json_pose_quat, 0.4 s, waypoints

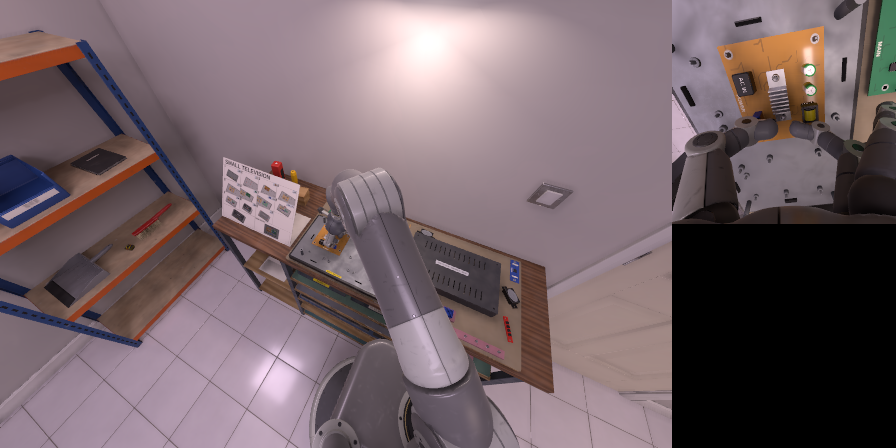R 504 447 914, 1 3 -100, 98 -20 1, 13, tips 0 -19 157, 30 120 161, 0 17 159, -30 121 160. Base. Head 28 52. Camera 7 192 1741, 54 29 -79, 47 -88 0
{"arm": {"position": [0.504, 0.447, 0.914], "rotation": [0.006, -0.774, -0.633, -0.015], "gripper": 0.013, "thumb": [0.000, -0.019, 0.157], "index": [0.030, 0.120, 0.161], "middle": [0.000, 0.017, 0.159], "ring": [-0.030, 0.121, 0.160]}, "base": [0.000, 0.000, 0.000], "head": [0.488, 0.907]}

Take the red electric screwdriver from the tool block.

{"arm": {"position": [0.509, 0.438, 0.984], "rotation": [0.006, -0.774, -0.633, -0.016], "gripper": 0.012, "thumb": [0.000, -0.020, 0.157], "middle": [0.000, 0.016, 0.159]}, "base": [0.000, 0.000, 0.001], "head": [0.485, 0.907]}
